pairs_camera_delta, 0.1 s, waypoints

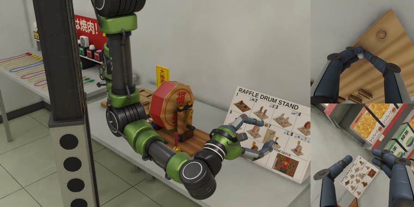R 289 83 938, 92 -15 36, 27 92 -30, 42, tips 0 -30 145, 12 29 147, -12 29 147. L -246 -6 2039, 3 90 43, 11 -43 90, 5, tips 0 12 145, 12 -6 146, -12 -14 146. Base. Camera 905, -3 -90 -43

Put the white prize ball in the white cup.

R: position x=+0 y=+0 z=+0 rotation rx=+0.5 ry=-0.5 rz=-0.1 grip=+1 thumb thumb_x=+0 thumb_y=+0 thumb_z=+0 index index_x=+0 index_y=+0 index_z=+0 middle middle_x=+0 middle_y=+1 middle_z=+0 | L: position x=+7 y=-8 z=-19 rotation rx=-0.8 ry=+5.2 rz=+3.1 grip=-5 thumb thumb_x=+0 thumb_y=-2 thumb_z=-1 index index_x=+0 index_y=+1 index_z=+0 middle middle_x=+0 middle_y=+4 middle_z=-1 | base forward=+0 left=+0 turn_left=-0.1
